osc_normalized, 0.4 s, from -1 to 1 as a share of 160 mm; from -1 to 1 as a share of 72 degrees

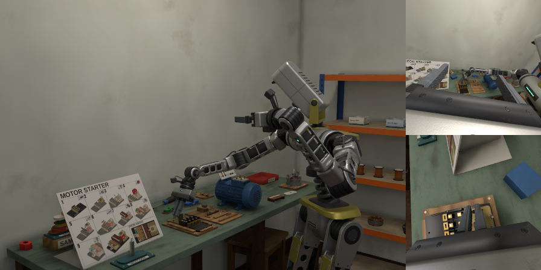R 597 -290 62, 48 28 -83, 50 -86 0, 8. L 464 237 558, 16 -99 -7, -99 -16 3, 110. Base. Camera 1120 1603 717, -32 -94 -14, -94 33 0

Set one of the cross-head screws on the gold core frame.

[0.005, -0.001, -0.012, 0.000, 0.000, 0.000, 0.90, 0.000, 0.000, 0.000, 0.000, 0.000, 0.000, -1.00, 0.000, 0.000, 0.000]
